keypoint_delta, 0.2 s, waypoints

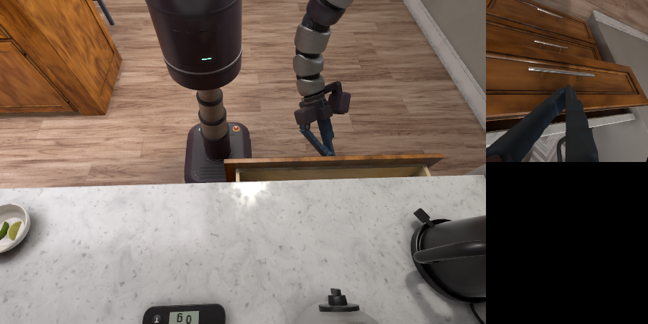R 298 690 398, 35 68 -64, 87 1 49, 0. Camera 1518, 1 88 47, 100 -1 0

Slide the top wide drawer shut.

R503500457497499497497497495
